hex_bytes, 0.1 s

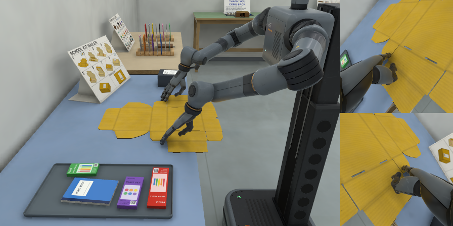R 64 597 1426, 29 95 10, -90 30 -30, 50, tips 45 82 85, 33 143 97, 6 154 101, -22 144 97. L 75 598 972, 30 95 -8, 91 -31 -27, 51, tips 33 -81 94, 34 -144 95, 6 -154 100, -22 -144 97. Base. Camera 1470, 0 44 90, 100 0 0

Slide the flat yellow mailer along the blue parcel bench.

8067F57E080080080086D8008008008008008008008008008008008007FF8047E180080080082680080080080080080080080B813800800800800800800
